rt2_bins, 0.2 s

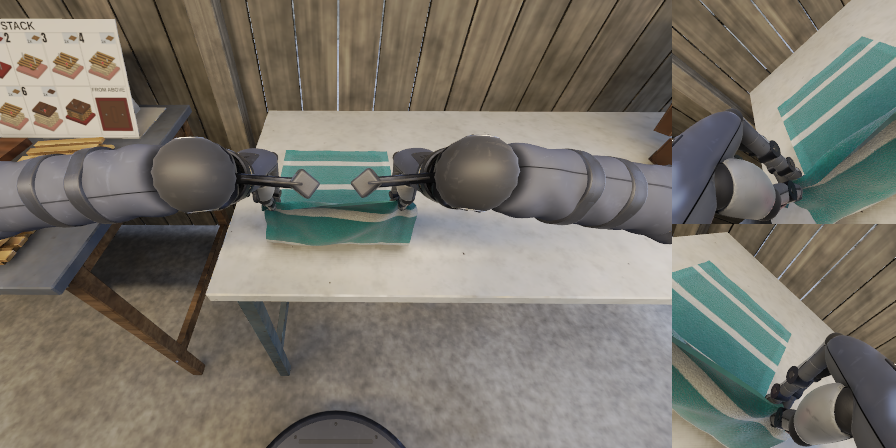R 485 -111 145, 21 0 -98, 97 9 21, 0, tips 10 37 125, 24 47 125, 7 53 128, -10 43 56, -22 42 51. L 485 112 144, 22 0 -98, -97 9 -22, 0, tips 15 -37 125, 22 -51 126, 9 -53 127, -13 -47 121, -28 -49 109. Base. Head 0 49. Camera 128 0 485, 66 0 -75, 0 -100 0

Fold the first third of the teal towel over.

0 127 128 118 128 136 128 255 128 128 128 128 128 128 128 128 128 128 128 128 128 128 128 127 128 118 128 138 128 255 128 128 128 128 128 128 128 128 128 128 128 128 128 128 128 128 128 128 128 128
